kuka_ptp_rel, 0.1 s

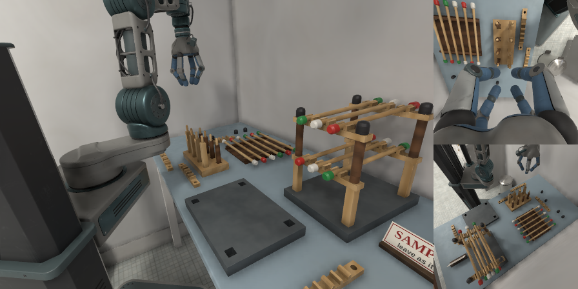R joints 50 -34 -1 92 -24 89 -73, 474 -179 352, -1 1 -100, 15 99 1, 38, tips 0 -29 158, 28 0 157, 0 28 157, -28 0 157. Torso joints 590. Base. Camera -411 -436 431, 91 17 -37, 15 -98 -10

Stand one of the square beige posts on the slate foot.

PTP_REL {A1 -2.78, A2 3.06, A3 0.33, A4 0.77, A5 0.58, A6 -0.76, A7 4.57}
GRIP(38.6)
